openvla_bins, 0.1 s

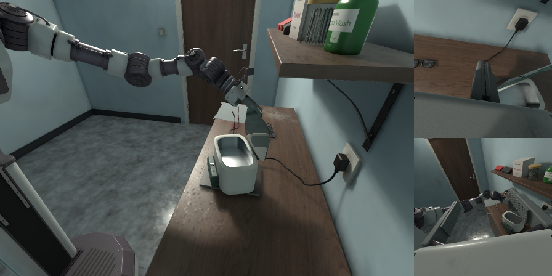R -260 -248 204, 47 -42 78, 88 21 -42, 104. L 195 -88 685, 77 63 5, -37 51 -78, 0. Camera 504, -1 -84 -54

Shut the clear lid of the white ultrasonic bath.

128 128 128 128 128 128 255 115 128 125 128 128 128 0
